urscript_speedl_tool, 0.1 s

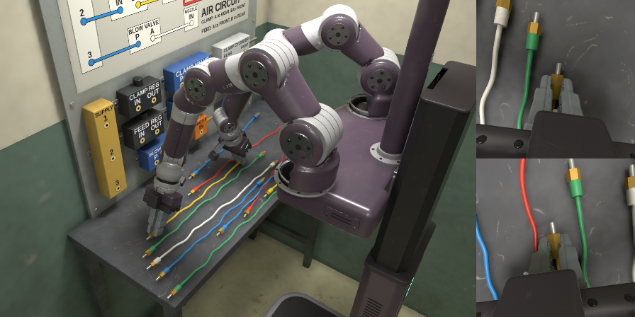R 34 856 1172, 25 91 35, 81 0 -58, 13. L -207 856 830, -24 90 -36, -83 0 56, 13. Base. Camera 1693, 2 59 81, 100 -3 0

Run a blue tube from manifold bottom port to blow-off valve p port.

speedl(in_tool([0.039, 0.006, -0.048, 0.00, 0.00, 0.00]), a=5) # right
rq_move(255) # right
speedl(in_tool([0.017, -0.006, -0.063, 0.00, 0.00, 0.00]), a=5) # left
rq_move(255) # left
set_base([0.000, 0.000, 0.00])
